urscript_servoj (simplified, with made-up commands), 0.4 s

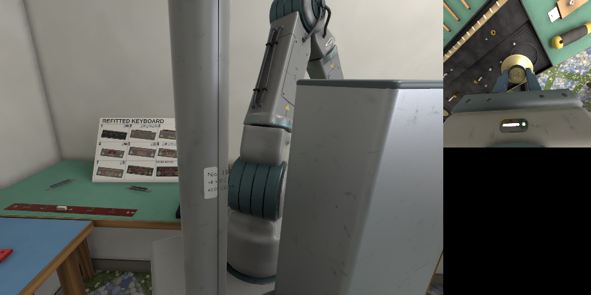R joints 44 22 -27 125 17 36 -31, 215 -367 97, 1 0 -100, -79 -62 -1, 37. Torso joints 491. Base. Camera -277 202 445, 90 -32 -30, -34 -94 1
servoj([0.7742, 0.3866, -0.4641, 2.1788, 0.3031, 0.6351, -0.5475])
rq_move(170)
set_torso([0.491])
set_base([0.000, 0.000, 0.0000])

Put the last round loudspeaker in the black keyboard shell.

servoj([0.8684, 0.4909, -0.4183, 2.1302, 0.3680, 0.5818, -0.6457])
rq_move(255)
set_base([0.000, 0.000, 0.0002])
